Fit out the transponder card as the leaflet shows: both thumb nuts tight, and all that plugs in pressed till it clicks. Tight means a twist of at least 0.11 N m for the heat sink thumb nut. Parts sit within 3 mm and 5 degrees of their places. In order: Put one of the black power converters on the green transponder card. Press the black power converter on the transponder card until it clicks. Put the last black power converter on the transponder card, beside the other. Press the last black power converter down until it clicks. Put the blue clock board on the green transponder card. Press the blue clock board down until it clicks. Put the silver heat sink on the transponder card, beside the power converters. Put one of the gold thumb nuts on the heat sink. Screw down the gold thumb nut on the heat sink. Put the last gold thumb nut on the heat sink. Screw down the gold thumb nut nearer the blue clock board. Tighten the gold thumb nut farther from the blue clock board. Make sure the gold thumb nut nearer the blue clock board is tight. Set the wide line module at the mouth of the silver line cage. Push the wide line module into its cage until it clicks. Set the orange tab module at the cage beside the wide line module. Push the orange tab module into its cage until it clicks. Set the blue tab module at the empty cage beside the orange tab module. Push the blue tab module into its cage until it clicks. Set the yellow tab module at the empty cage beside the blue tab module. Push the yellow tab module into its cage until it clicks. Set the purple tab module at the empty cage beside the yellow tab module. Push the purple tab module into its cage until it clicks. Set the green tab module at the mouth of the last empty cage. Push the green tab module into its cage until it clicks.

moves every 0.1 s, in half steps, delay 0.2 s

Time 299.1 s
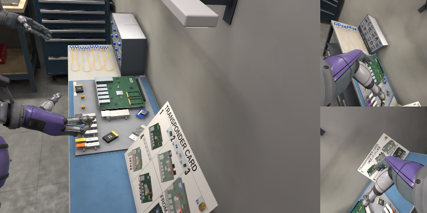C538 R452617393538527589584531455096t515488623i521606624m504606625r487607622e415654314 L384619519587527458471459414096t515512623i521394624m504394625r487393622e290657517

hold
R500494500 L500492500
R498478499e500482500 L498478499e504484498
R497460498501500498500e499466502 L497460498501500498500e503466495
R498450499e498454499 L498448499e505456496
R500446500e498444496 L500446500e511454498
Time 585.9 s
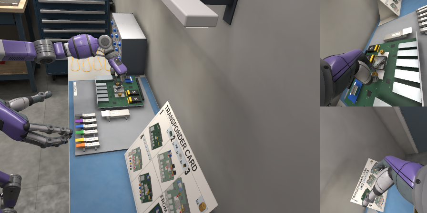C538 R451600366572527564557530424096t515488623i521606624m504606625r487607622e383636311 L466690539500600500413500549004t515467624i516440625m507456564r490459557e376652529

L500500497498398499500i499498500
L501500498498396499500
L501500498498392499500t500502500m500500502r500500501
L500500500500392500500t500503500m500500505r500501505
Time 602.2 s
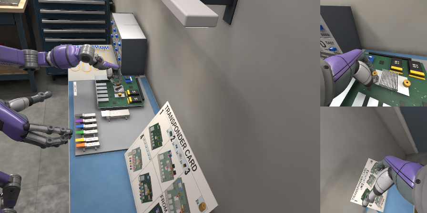C538 R451600366572527564557530424096t515488623i521606624m504606625r487607622e383636311 L465690539535589471436500424003t517465621i516439624m507456564r490459556e358665534

hold
L502498501t500484495i503518493m499500509r500501508
L502498501500502500500t503465483i508537478m500500506r500500506
L502498501500504500500t507451466i512548461m500499501r500499502
L502498501500504500500i512546462m500500497r500500497
Lt507451464i512547462m500500497r500500497
L502498504500506500500m500500497r500499497
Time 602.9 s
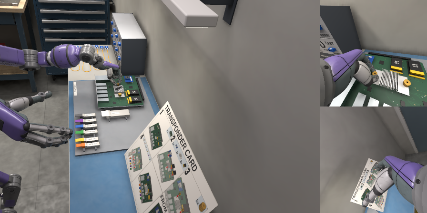C538 R451600366572527564557530424096t515488623i521606624m504606625r487607622e383636311 L465690539534589470434500425000t517464622i516441623m507456569r490459561e358664534

L504498505500522500500t507453465m500500497r500499498
L505498506500538500500i513550461m500500497r500499498
L507498507500548500500
L510498507500554500500
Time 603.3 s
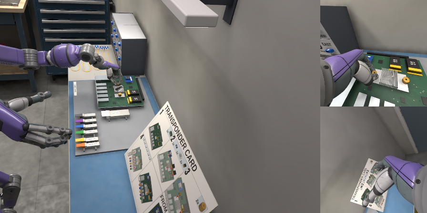C538 R451600366572526564557530424096t515488623i521606624m504606625r487607622e383636311 L465690539530589467426500433000t518461622i516439623m507456565r490458558e358663535

L511498505500556500500t505454465m500499499r500499499
L509498504498558499500
L510496503498558499500
L510496500498554499500
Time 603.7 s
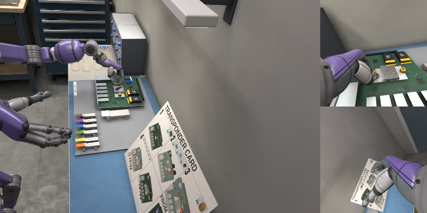C538 R451599366572526564557530424096t515488623i521606624m504606625r487607622e383636311 L465690540515589458406499466000t522462622i516439623m507456563r490457556e365657535

L508496499500534497500t501454465i512549463
hold
L504494498
L497500508500500503500t499472477i511544466
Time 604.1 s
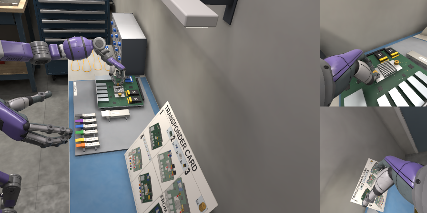C538 R451600366572527564557530424096t515488623i521606624m504606625r487607622e383636311 L465691539502589454400500497000t524459621i516441622m507455563r490457556e374652531

L494500505t497482486
Lt489522514i499491505m499501512r500503510
Lt489513511i500500501m500501510r500503508
Lt489509507i500501500m500500506r500501505
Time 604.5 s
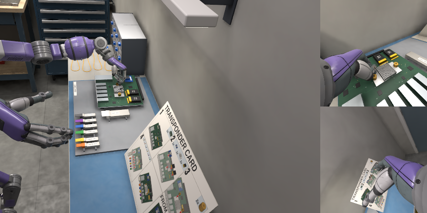C538 R451600366572527564557530424096t515488623i521606624m504606625r487607622e383636311 L467689539503589455400501497000t528435609i518451619m507455563r490457556e375651531

Lt491508504
Lt490517507i500498501m499500500r500500501
Lt489528509i498489504m500500502r500501502
Lt490532509i497485505r500501503
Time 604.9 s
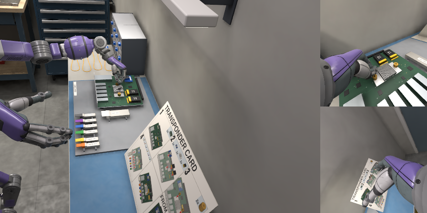C538 R451600366572527564557530424096t515488623i521606624m504606625r487607622e383637311 L466689540502589455400501496000t527440614i517448621m507456571r490459563e375651531

Lt489528508m500500502r500500502
Lt491522505
Lt490518504
Lt489517503
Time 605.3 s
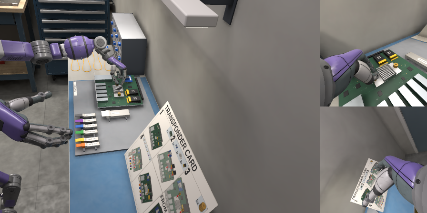C538 R451600366572527564557530424096t515488623i521606624m504606625r487607622e383636311 L466689539502589455400501497002t522462621i515435626m506456574r490460566e375651531

Lt492509501
Lt500498500
Lt503494500
Lt504493500
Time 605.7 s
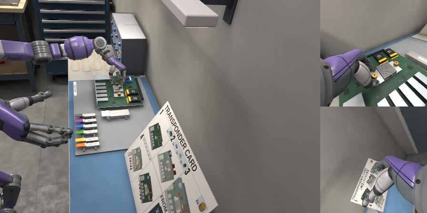C538 R451600367572527564557530424096t515488623i521606624m504606625r487607622e383636311 L466690540502589455400500497020t511480624i515434626m506456574r490460566e374651531

L500500500
hold
L500498500
L500494500
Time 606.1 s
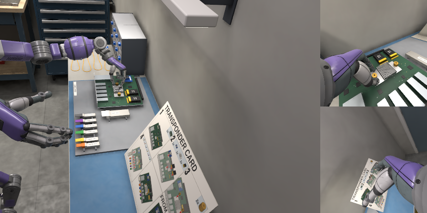C538 R451600366572527564557530424096t515488623i521606624m504606625r487607622e383636311 L466690540502589455400500497013t515473625i515434626m506456574r490460566e374651531

L500486500
L500478500
L500474500
L500476500
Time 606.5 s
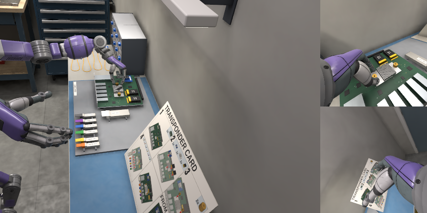C538 R451600366572527564557530424096t515488623i521606624m504606625r487607622e383636311 L466687540502589455400500497012t515472624i515434626m506456574r490460566e374650532

L500484500
hold
hold
hold
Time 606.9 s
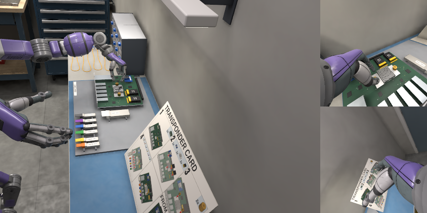C538 R451600366572527564557530424096t515488623i521606624m504606625r487607622e383636311 L466683540502589455400500497012t515472624i515434626m506456574r490460566e374649532

L500502500500494500500
L497502500502486501500
L494504501504476501500
L494504501504468501500
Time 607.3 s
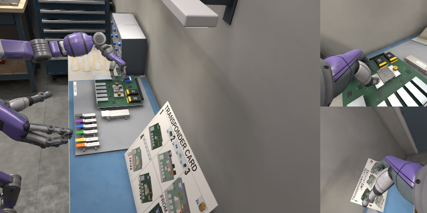C538 R451600366572527564557530424096t515488623i521606624m504606625r487607622e383636311 L466684540504589455400500492012t515472624i515434626m506456574r490460566e372651533

L496506499504468501500
L497506498504468501500
L497506498503468500500e472510512
L496504499502470501500
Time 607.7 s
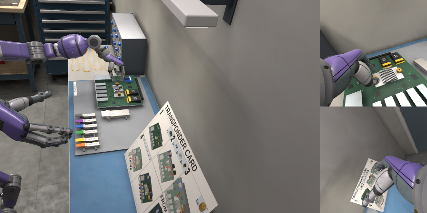C538 R451600366572527564557530424096t515488623i521606624m504606625r487607622e383637311 L465685540513591461405500468012t515472624i515434626m506456574r490460566e364656536

L497504500503474502500
L498506499503476502500
L498504499502478501500
L497504500502482501500
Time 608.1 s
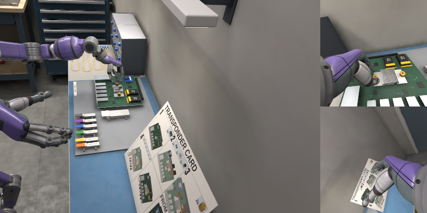C538 R451600366572527564557530424096t515488623i521606624m504606625r487607622e383636311 L465686540520592466414500449012t515472624i515434626m506456574r490460566e360657537

L497504500502484501500
L498504499502486501500
L500510497
L500518500
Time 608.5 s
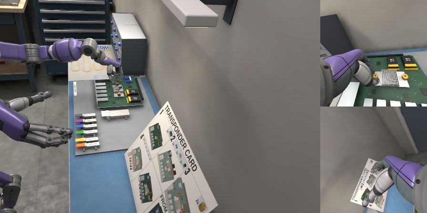C538 R451600366572527564557530424096t515488623i521606624m504606625r487607622e383636311 L464687540523593470421500439012t515472624i515434626m506456574r490460566e360658537

L500516500
L500510500
hold
L500502500
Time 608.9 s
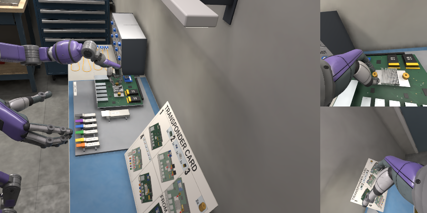C538 R451600366572527564557530424096t515488623i521606624m504606625r487607622e383636311 L464690540523593470421500438012t515472624i515434626m506456574r490460566e359660536

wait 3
Lt500495500i500506500
hold
hold
Lt500497499i500505499
